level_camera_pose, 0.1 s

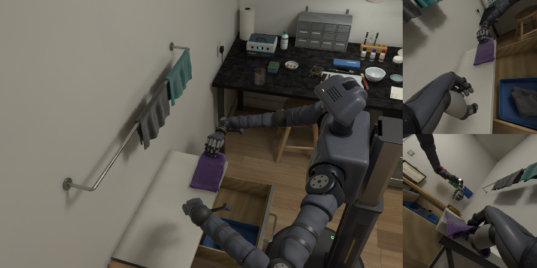R -9 1310 1263, -29 57 -77, -20 -82 -54, 2, tips 16 41 122, 21 58 125, 4 58 124, -13 55 122, -28 57 110. L -80 1201 824, -3 100 9, 28 9 -95, 26, tips 15 -27 124, 21 -67 125, 4 -67 125, -13 -68 122, -28 -70 110. Base. Camera 1458, -4 68 74, 100 6 0
R498828566471557423480418446002t500500500i500500500m500500500r500500500l500500500 L480800456497600509528509405026t500500500i500500500m500500500r500500500l500500500 B500500500

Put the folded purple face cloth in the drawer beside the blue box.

R498828566471557423480418446000t502520492i500487495m501494498r500498500l500498500
